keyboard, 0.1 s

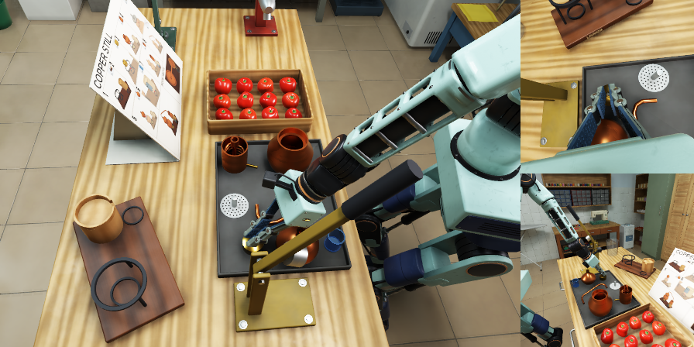R 32 719 345, -53 84 -14, -26 0 97, 10. Base. Camera 1597, 5 81 58, 100 -6 0

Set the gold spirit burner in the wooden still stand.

> r6 s1 x10
